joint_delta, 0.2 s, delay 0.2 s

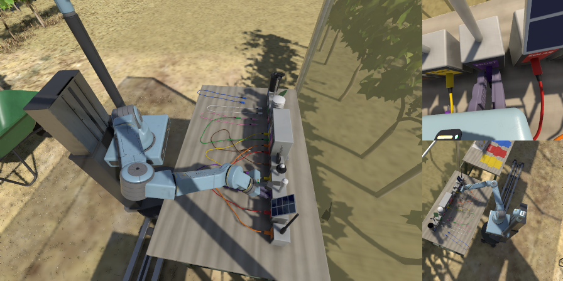R joints 71 78 70 94 67 -38 68, 674 -327 54, 75 -14 -65, -17 -99 2, 10. Torso joints 520. Camera 492 -643 812, -4 63 -77, 100 0 -6

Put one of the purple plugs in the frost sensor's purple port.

R504502503506490497508490
